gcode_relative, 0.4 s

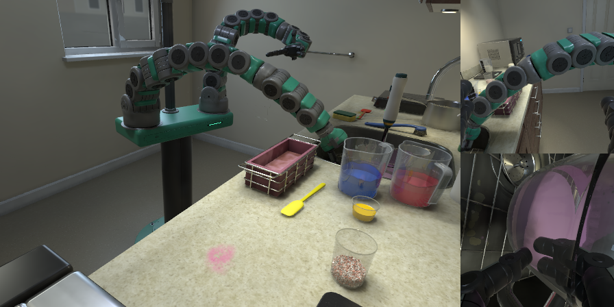R 893 154 122, 59 40 -70, 56 41 72, 4, tips 0 -13 145, 12 7 145, -12 10 146. L 477 243 450, 33 -94 -7, -94 -32 -15, 126, tips 0 75 145, 12 -74 147, -12 -74 147. Camera 1279 -813 548, -66 63 -40, 67 74 5

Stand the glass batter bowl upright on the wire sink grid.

T1 G91 G1 X0.2 Y-0.1 Z-13.4 A0.9 B1.1 C0.0 S0.0
